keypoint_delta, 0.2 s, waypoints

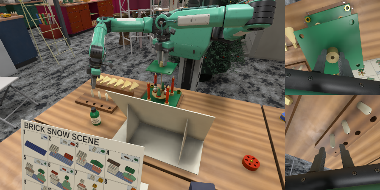R -319 504 837, -27 96 -11, 40 0 -92, 33. L 98 353 804, 0 100 0, 66 0 -76, 27. Base. Camera 606, -2 57 82, 100 3 0

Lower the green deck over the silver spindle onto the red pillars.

R500500500 L500515500494500507506500493 B500500500
